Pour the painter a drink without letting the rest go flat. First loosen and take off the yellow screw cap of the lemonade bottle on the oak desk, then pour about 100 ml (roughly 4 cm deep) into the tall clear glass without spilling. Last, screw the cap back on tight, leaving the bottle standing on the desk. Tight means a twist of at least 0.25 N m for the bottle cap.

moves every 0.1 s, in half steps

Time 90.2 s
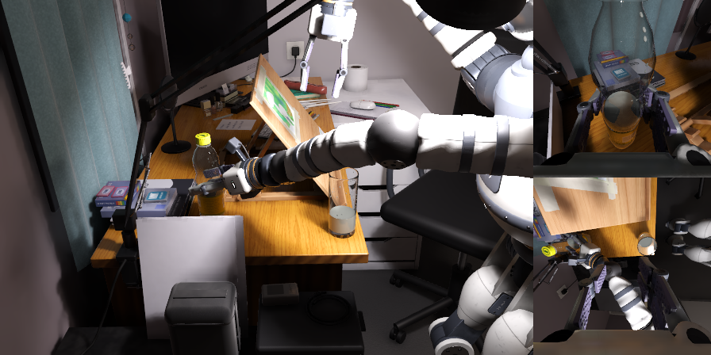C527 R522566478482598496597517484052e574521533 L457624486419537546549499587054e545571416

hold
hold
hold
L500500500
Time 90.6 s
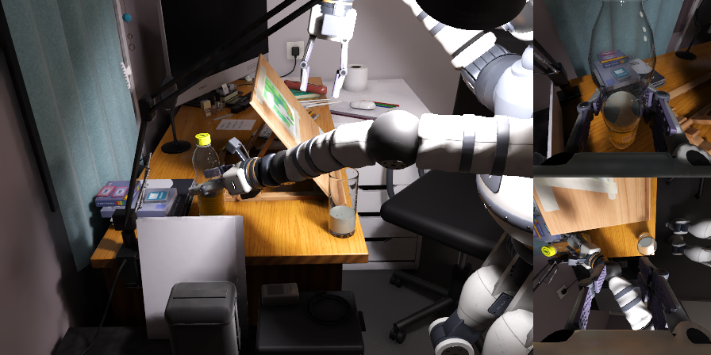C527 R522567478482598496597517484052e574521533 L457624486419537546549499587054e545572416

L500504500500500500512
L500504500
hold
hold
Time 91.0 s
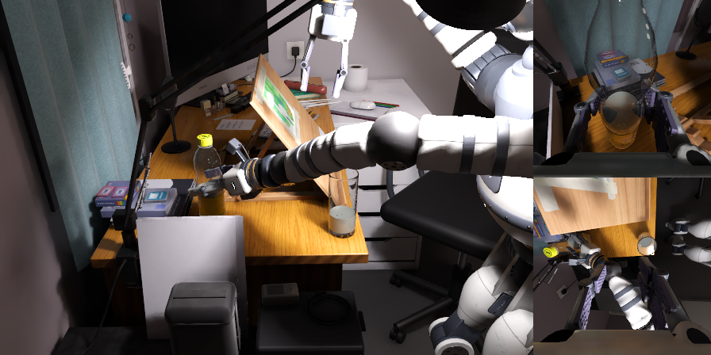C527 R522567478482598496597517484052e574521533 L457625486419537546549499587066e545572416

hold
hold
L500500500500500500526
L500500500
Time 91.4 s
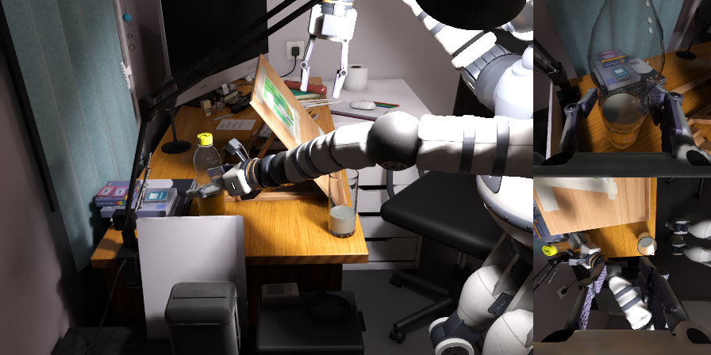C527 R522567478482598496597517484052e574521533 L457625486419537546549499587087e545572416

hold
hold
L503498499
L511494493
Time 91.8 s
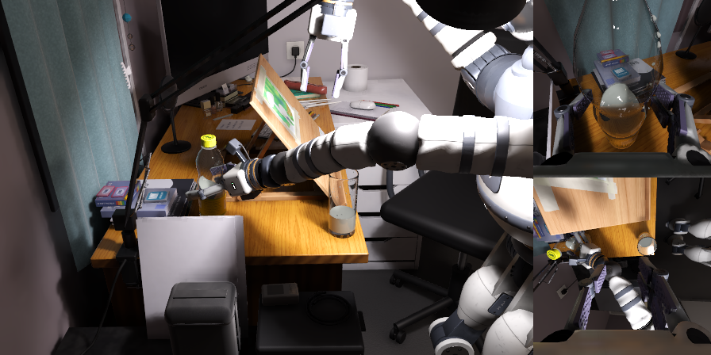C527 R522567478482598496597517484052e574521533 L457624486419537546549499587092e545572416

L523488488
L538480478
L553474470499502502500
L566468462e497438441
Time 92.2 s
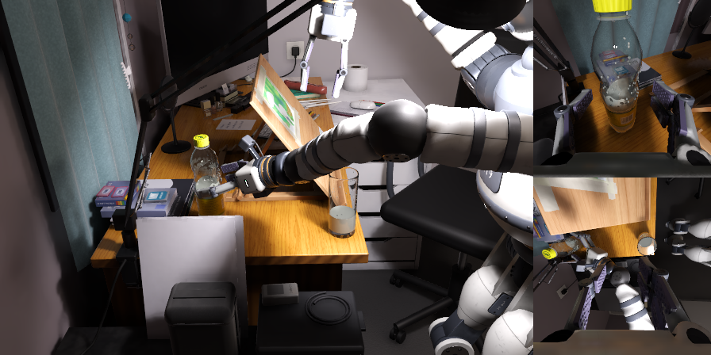C527 R522567478482598496597517484052e574521533 L466620481419537546549500587092e544565408

L573468460
L571468461
L563474467
L548480475
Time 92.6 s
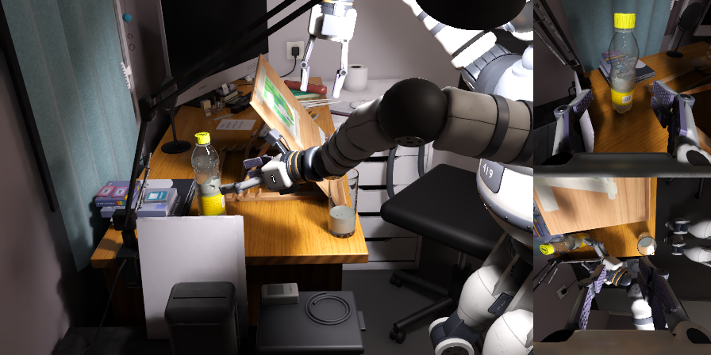C527 R522567478483598496597517484052e574521533 L479615474419536546550500587092e544554397

L533488483
L518494491
hold
hold
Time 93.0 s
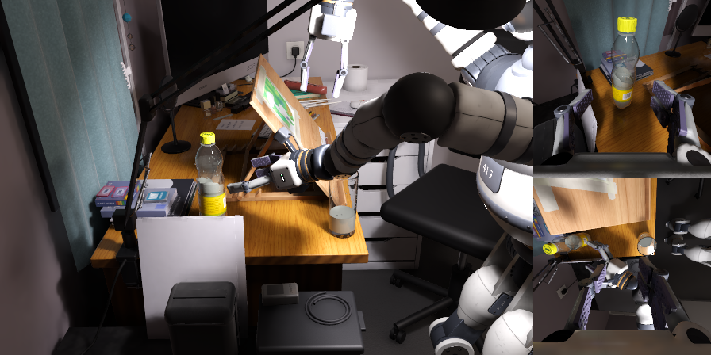C527 R522567478482598496597517484052e574521533 L482614472419536546550500587092e545551394

hold
hold
hold
hold
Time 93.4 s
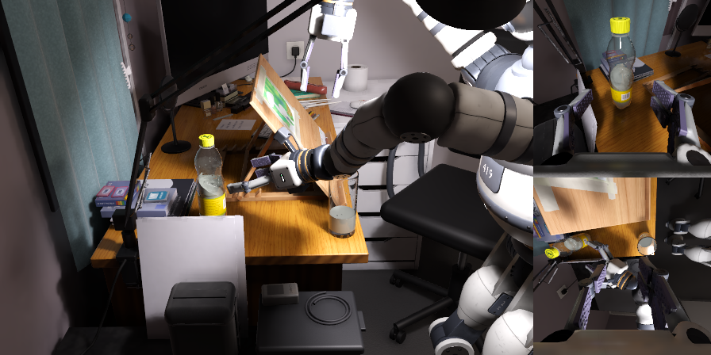C527 R522567478482598496597517484052e574521533 L482614472419537546550500587092e545551394

hold
hold
hold
hold
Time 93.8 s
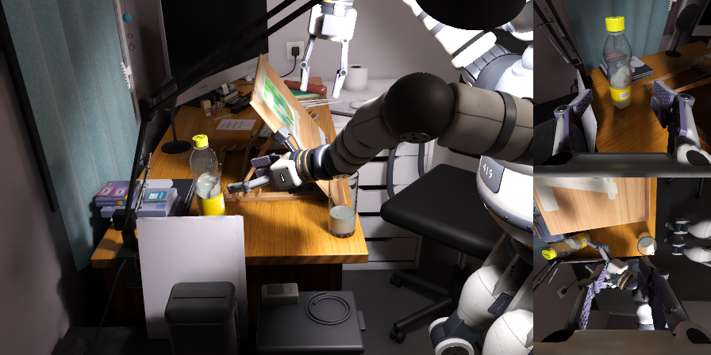C527 R522567478482598496597517484052e574521533 L482614472419537546550500587092e545551394

hold
hold
hold
hold
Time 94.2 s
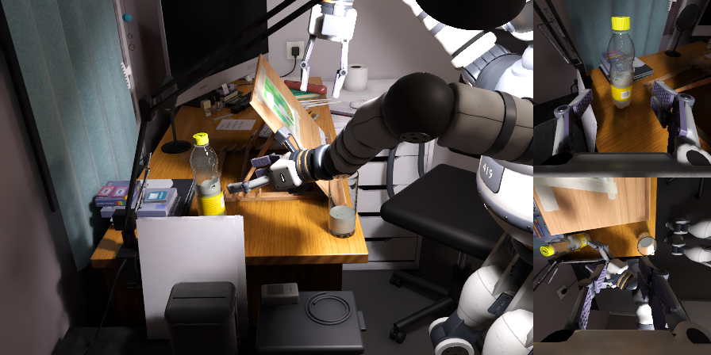C527 R522567478482598496597517484052e574521533 L482614472419537546550500587092e545551394

hold
hold
hold
hold
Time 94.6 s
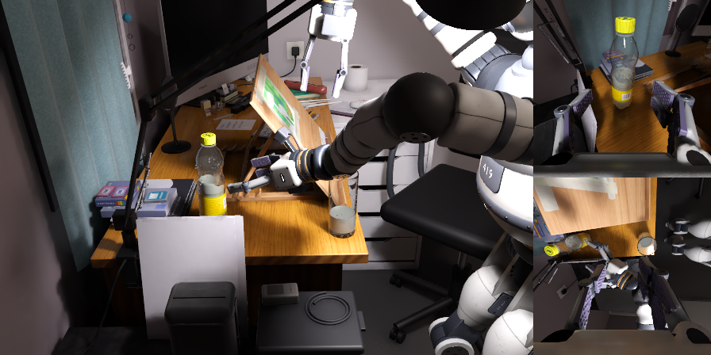C527 R522567478482598496597517484052e574521533 L482614472419537546550500587092e545551394

hold
hold
hold
hold
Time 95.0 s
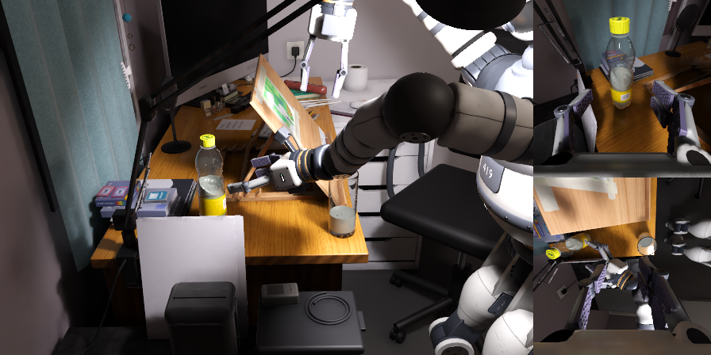C527 R522567478482598496597517484052e574521533 L482614472419537546550500587092e545551394

hold
hold
hold
hold
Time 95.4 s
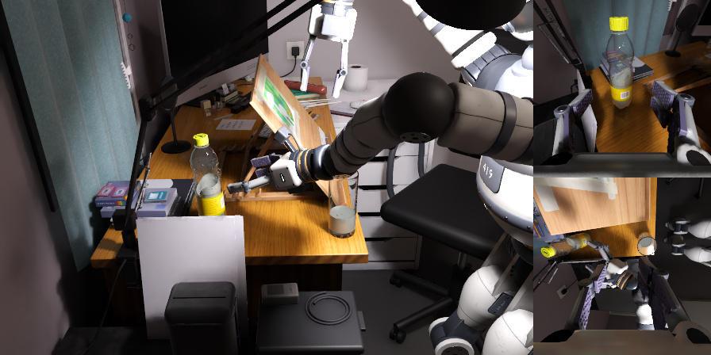C527 R522567478482598496597517484052e574521533 L482614472419537546550500587092e545551394

hold
hold
hold
hold
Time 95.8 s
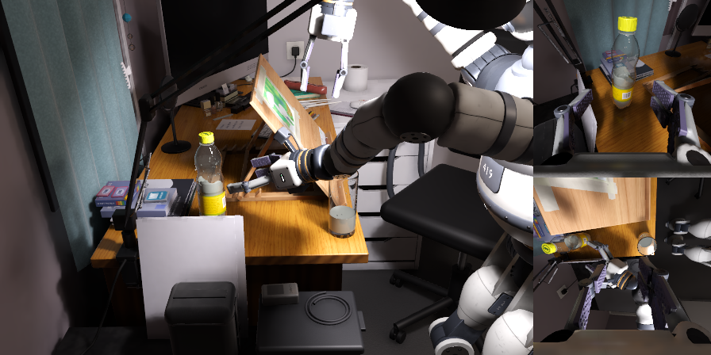C527 R522567478482598496597517484052e574521533 L482614472419537546550500587092e545551394

hold
hold
hold
hold
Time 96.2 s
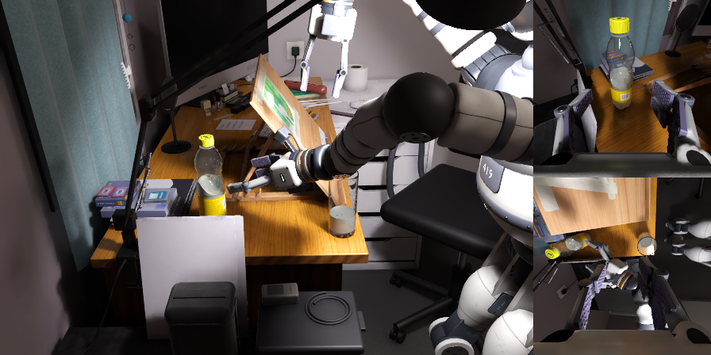C527 R522567478482598496597517484052e574521533 L482614472419537546550500587092e545551394

hold
hold
hold
L486504506
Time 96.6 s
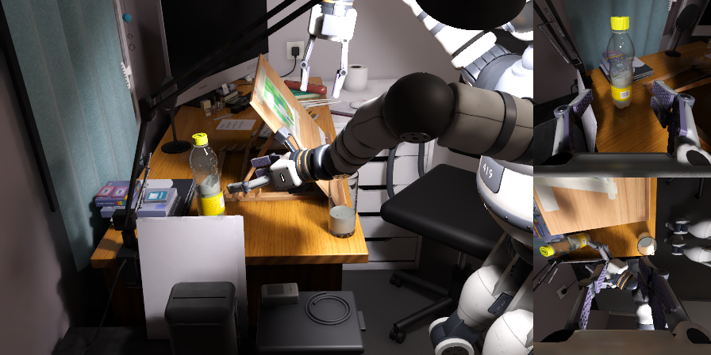C527 R522567478482598496597517484052e574521533 L482614472419537546550500587092e545551394

L470510516
L450520526500498500500
L436526537
L427530540
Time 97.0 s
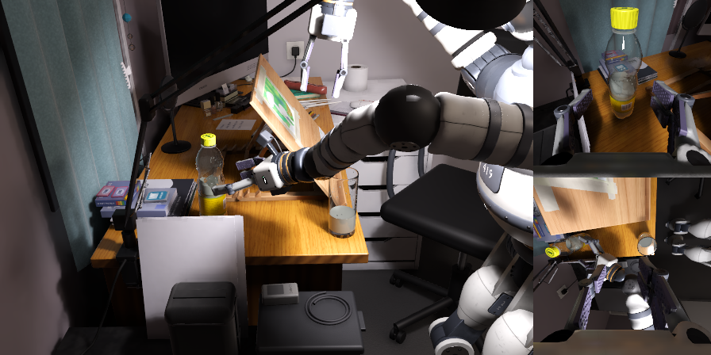C527 R522567478482598496597517484052e574521533 L472618478419537546549500587092e544557400

L425530540
L435528534
L450522526
L462516520
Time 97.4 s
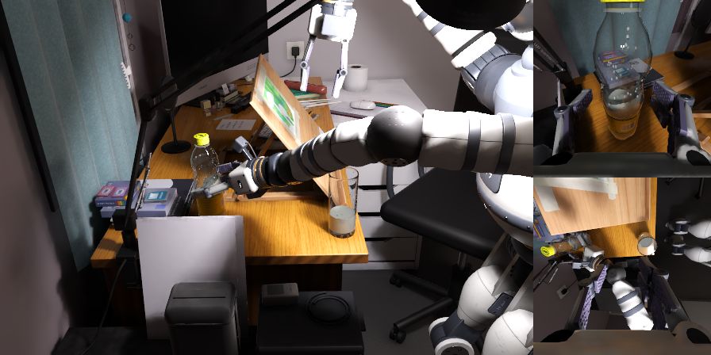C527 R522566478482598496597517484052e574521533 L460623484419537546549500587092e544568411

L470512516
L482508509
hold
hold
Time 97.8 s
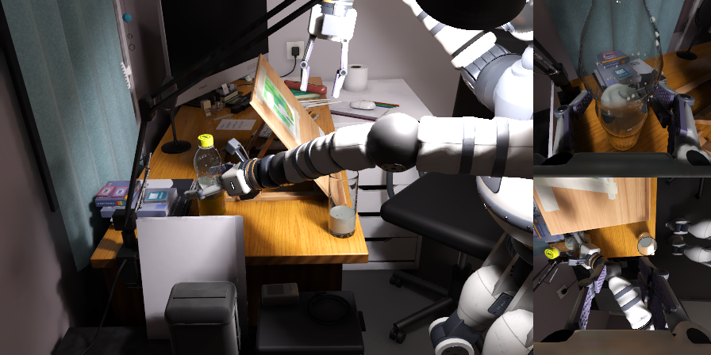C527 R522566478482598496597517484052e574521533 L457624486419537546549500587092e545573416

L502500501500500500474
hold
hold
hold
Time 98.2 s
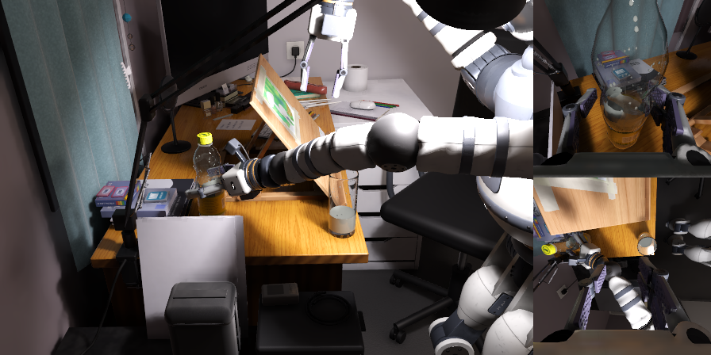C527 R522567478482598496597517484052e574521533 L457624486419537546549500587069e545573416

hold
hold
L500500500500500500489
hold
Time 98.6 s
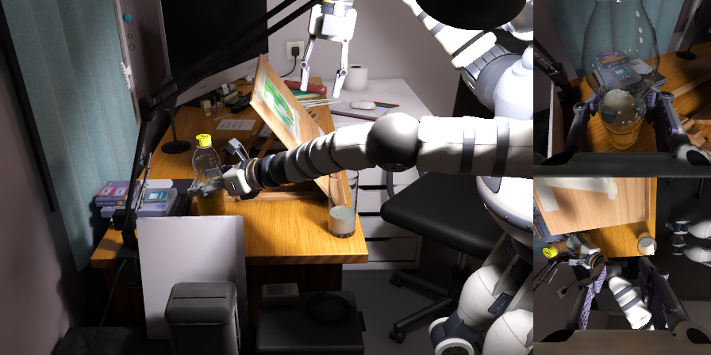C527 R522566478482598496597517484052e574521533 L457624486419537546549500587060e545573416

L498500499
hold
hold
hold
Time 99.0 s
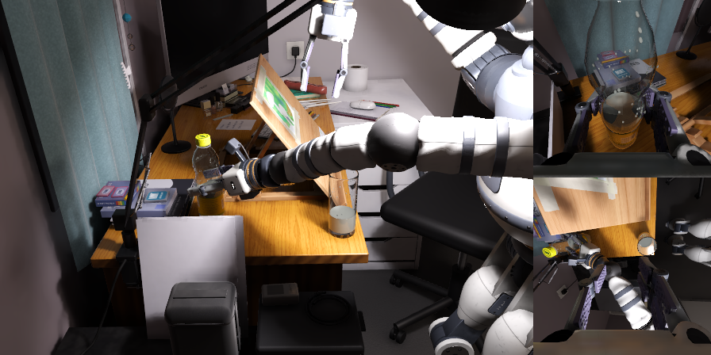C527 R522567478482598496597517484052e574521533 L457624486419537546549500587057e545573416

L500500500500500500497
hold
hold
hold
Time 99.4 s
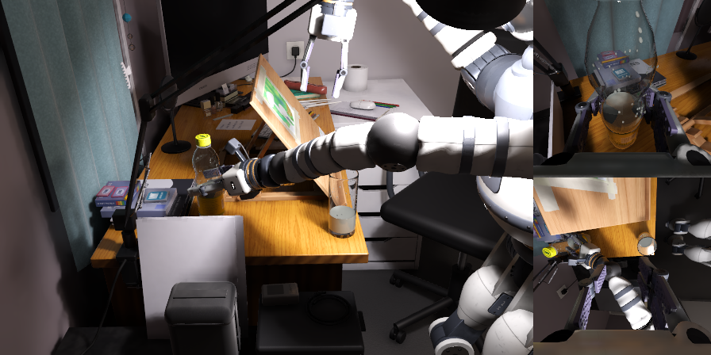C527 R522567478482598496597517484052e574521533 L457624486419537546549500587057e545572416

hold
hold
hold
hold
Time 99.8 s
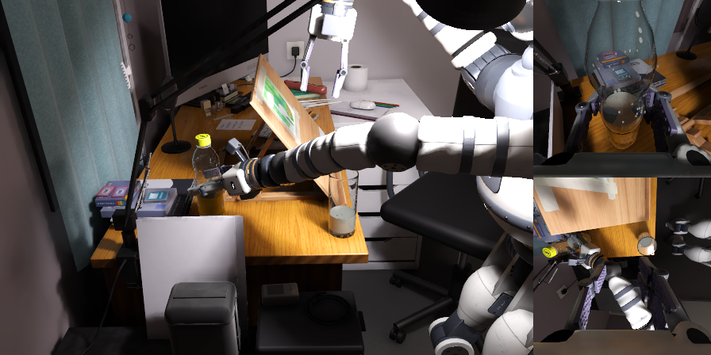C527 R522566478482598496597517484052e574521533 L457624486419537546549500587057e545572416

hold
hold
hold
hold
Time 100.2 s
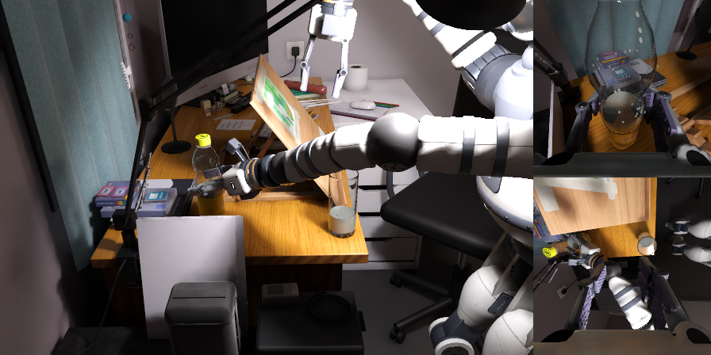C527 R522566478482598496597517484052e574521533 L457624486419537546549500587057e545572416

hold
hold
hold
hold
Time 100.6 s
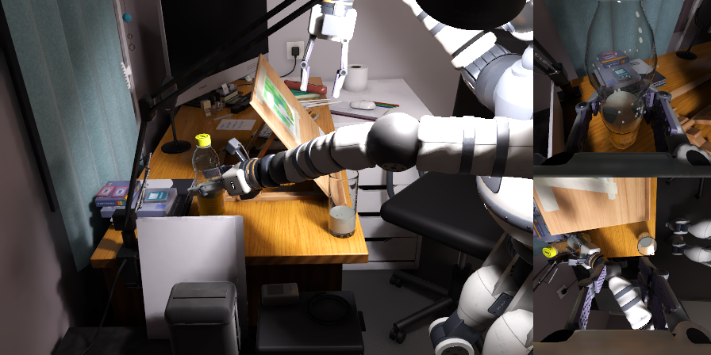C527 R522566478482598496597517484052e574521533 L457624486419537546549500587057e545572416

hold
hold
hold
hold
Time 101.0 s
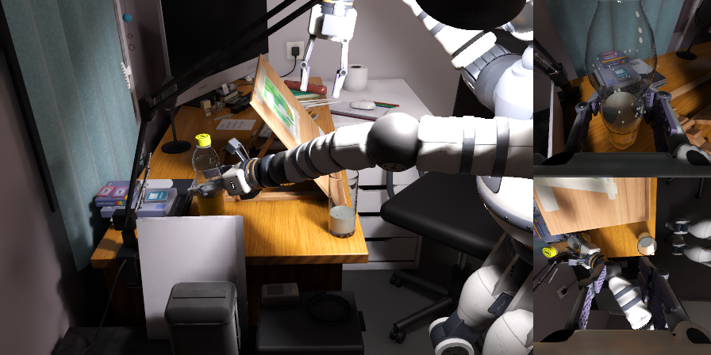C527 R522566478482598496597517484052e574521533 L457624486419537546549500587057e545572416

hold
hold
L500500500500500500505
hold
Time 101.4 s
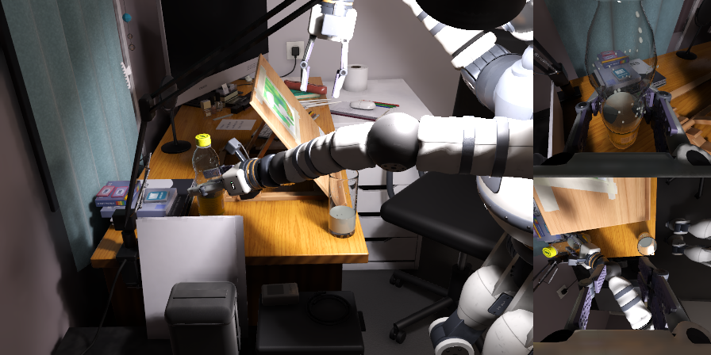C527 R522566478482598496597517484052e574521533 L457624486419537546549500587057e545572416

hold
hold
hold
hold
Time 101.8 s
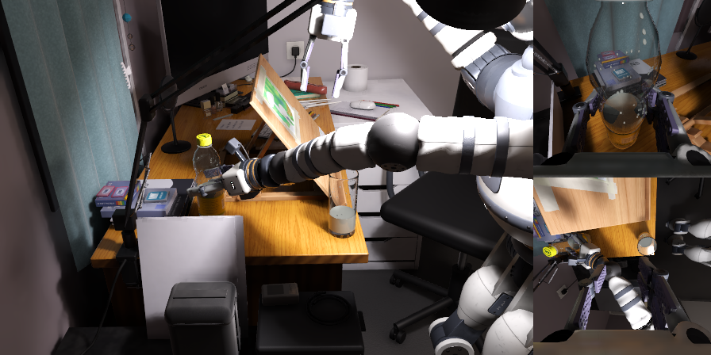C527 R522567478482598496597517484052e574521533 L457624486419537546549500587062e545572416

L500500500500500500504
hold
L500500500500500500508
hold
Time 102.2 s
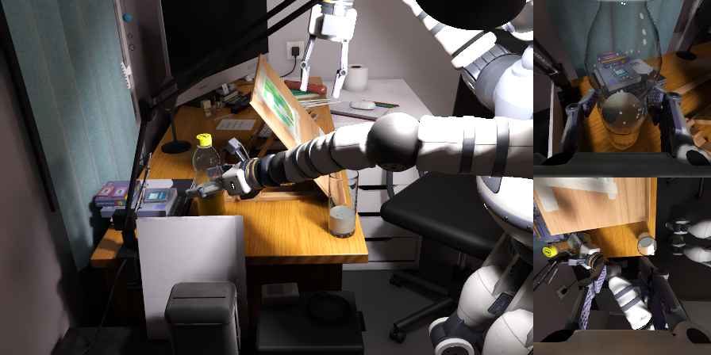C527 R522567478482598496597517484052e574521533 L457624486419537546549500587074e545572416

hold
hold
hold
hold
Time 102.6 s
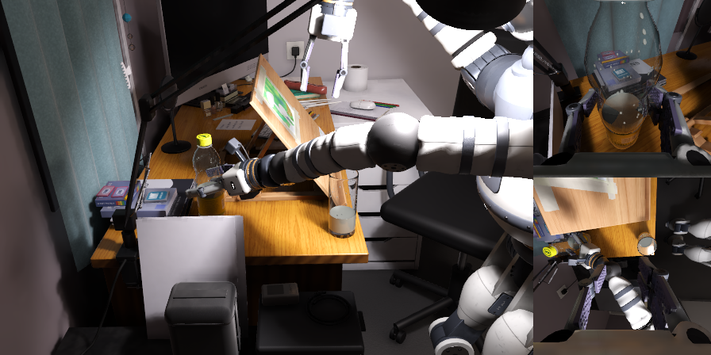C527 R522567478482598496597517484052e574521533 L457624486419537546549500587074e545572416

hold
L510496495500500500518
L523490486e494468477
L541482477
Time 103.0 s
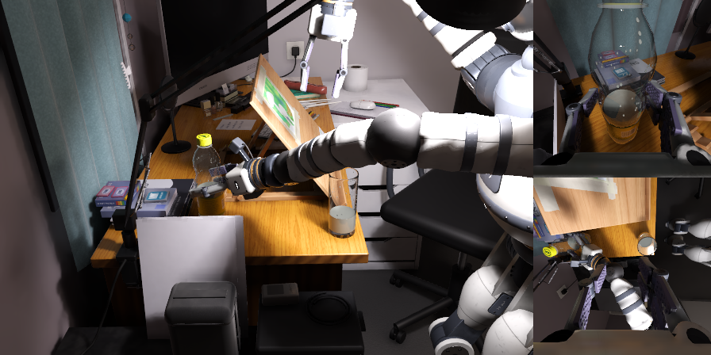C527 R522567478482598496597517484052e574521533 L460623484419537546549500587074e544570414

L555474471
L569470465
L575468460
L573470460
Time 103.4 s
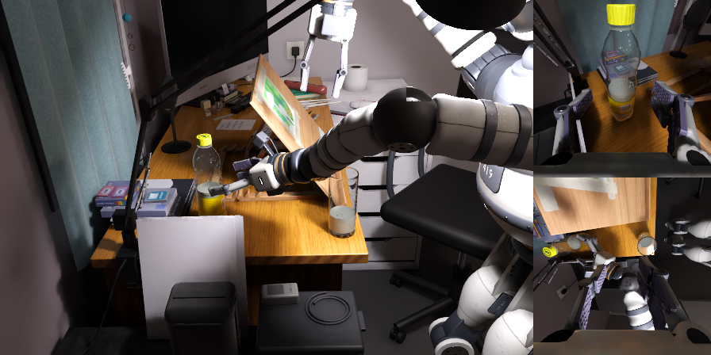C527 R522567478483598496597517484052e574521533 L473617477419537546549500587092e544558403

L563474465
L546482474
L531488482
L516494490
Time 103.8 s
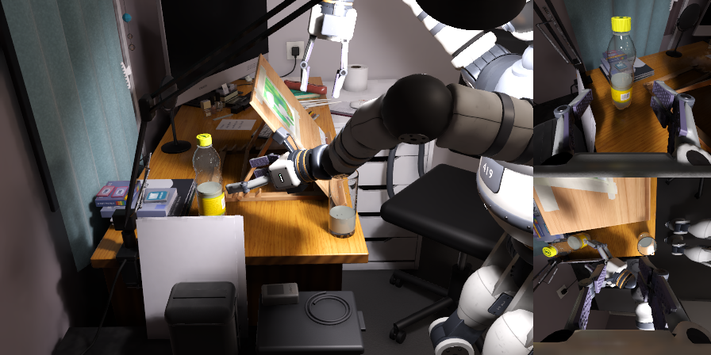C527 R522567478483598496597517484052e574521533 L482614472419537546549500587092e545552395

hold
hold
hold
hold
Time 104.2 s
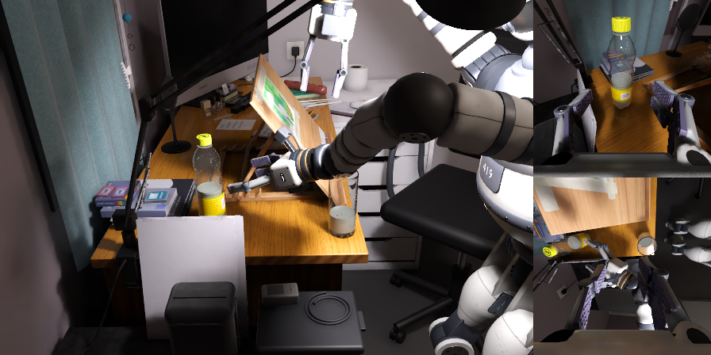C527 R522567478482598496597517484052e574521533 L482614472419537546549500587092e545551395

hold
hold
hold
hold
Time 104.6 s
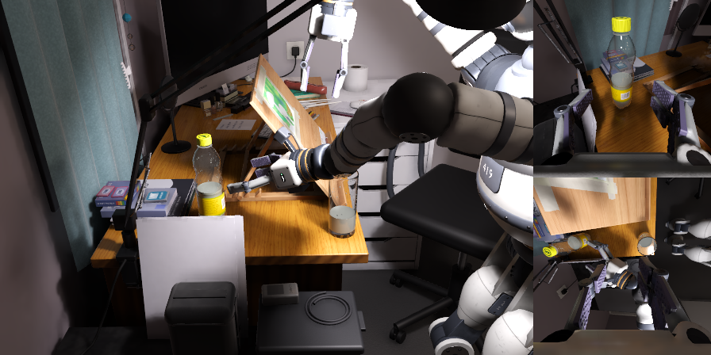C527 R522567478482598496597517484052e574521533 L482614472419537546549500587092e545551395

hold
hold
hold
hold
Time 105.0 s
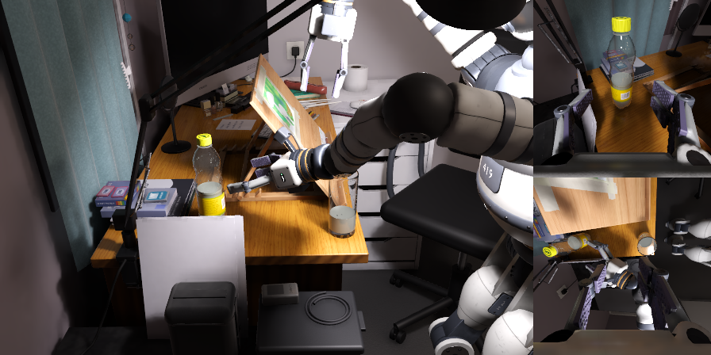C527 R522567478482598496597517484052e574521533 L482614472419537546549500587092e545551395

hold
hold
hold
hold
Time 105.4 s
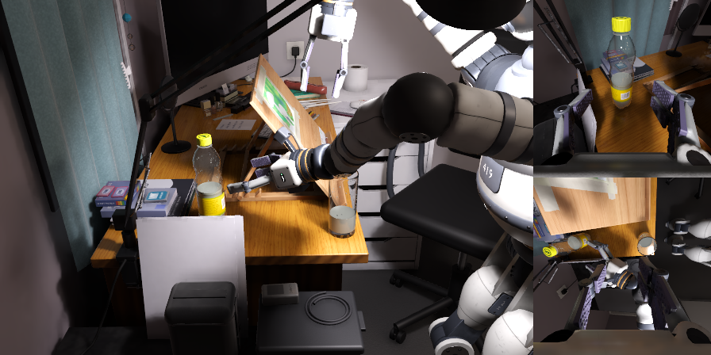C527 R522567478482598496597517484052e574521533 L482614472419537546549500587092e545551395

done
